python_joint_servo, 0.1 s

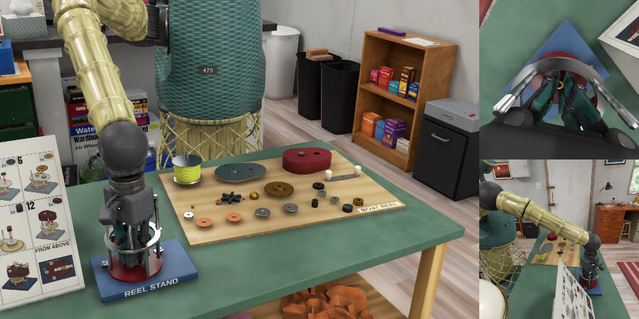R joints 112 10 32 64 -39 -59 64, 949 -126 52, -1 1 -100, -61 -79 0, 10. Torso joints 551. Camera 1755 49 631, -91 3 -42, 3 100 2
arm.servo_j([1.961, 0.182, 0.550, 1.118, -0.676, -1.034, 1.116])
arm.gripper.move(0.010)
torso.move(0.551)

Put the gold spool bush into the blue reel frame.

arm.servo_j([1.958, 0.181, 0.549, 1.117, -0.675, -1.032, 1.116])
arm.gripper.move(0.000)
